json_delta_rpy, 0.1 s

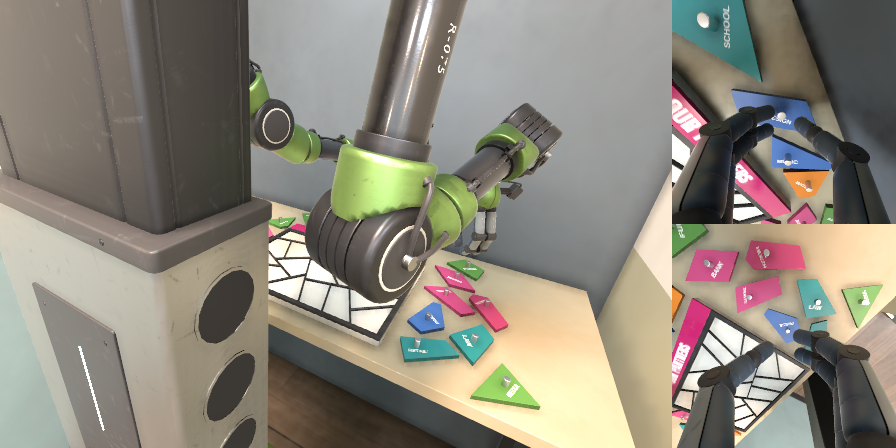R 372 -270 988, 0 0 -100, -76 -65 0, 21, tips 0 -20 145, 12 18 146, -12 18 146. L 660 39 852, 0 0 -100, 83 -55 0, 21, tips 0 20 146, 12 -18 147, -12 -18 147. Base. Camera -284 -296 1267, 83 40 -40, 46 -88 8

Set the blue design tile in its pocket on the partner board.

{}
